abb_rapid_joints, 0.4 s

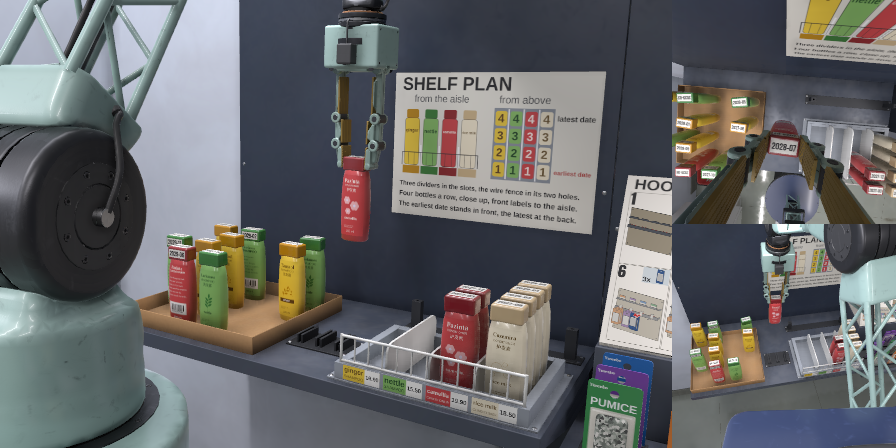R joints -9 31 91 1 58 12, 816 128 352, 0 1 -100, -6 -100 -1, 49. Torso joints 160. Base. Camera -309 -500 453, 84 51 -18, 52 -86 2
MoveAbsJ [-8.9,30.5,90.8,0.8,58.3,11.8], vmax, fine, tool0;
g_MoveTo 48.6;
Set_torso [160.2];
Set_base [0.0,0.0,0.0];

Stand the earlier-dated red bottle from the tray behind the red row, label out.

MoveAbsJ [-2.4,29.3,97.1,0.1,53.8,3.9], vmax, fine, tool0;
g_MoveTo 43.1;
Set_base [-0.1,0.0,0.0];
